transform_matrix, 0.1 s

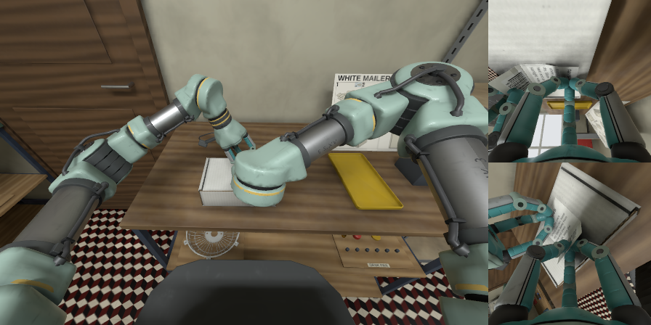R 457 -1 101, 67 9 -74, -74 1 -67, 0, tips 0 -9 147, 6 3 146, -5 3 146. L 547 0 92, 1 -43 -90, 86 46 -21, 2, tips 0 8 145, 7 -5 146, -9 -5 147. Base. Head 1 42. Camera 109 1 473, 74 1 -67, 1 -100 0
right matrix: 0.050 -0.740 0.670 0.457 -0.996 0.010 0.085 -0.001 -0.070 -0.672 -0.737 0.101; gripper: 0.000; thumb: 0.000 -0.009 0.147; index: 0.006 0.003 0.146; middle: -0.005 0.003 0.146
left matrix: -0.504 0.864 0.010 0.547 0.779 0.459 -0.426 0.000 -0.373 -0.206 -0.905 0.092; gripper: 0.002; thumb: 0.000 0.008 0.145; index: 0.007 -0.005 0.146; middle: -0.009 -0.005 0.147
base: 0.000 0.000 0.000
head: 0.011 0.726

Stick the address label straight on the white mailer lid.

right matrix: 0.050 -0.741 0.670 0.458 -0.996 0.009 0.085 -0.001 -0.069 -0.672 -0.737 0.101; thumb: 0.000 -0.010 0.147; index: 0.006 0.004 0.146
left matrix: -0.507 0.862 0.003 0.546 0.780 0.460 -0.425 0.000 -0.367 -0.213 -0.905 0.086; gripper: 0.007; thumb: 0.000 0.013 0.148; index: 0.010 -0.005 0.147
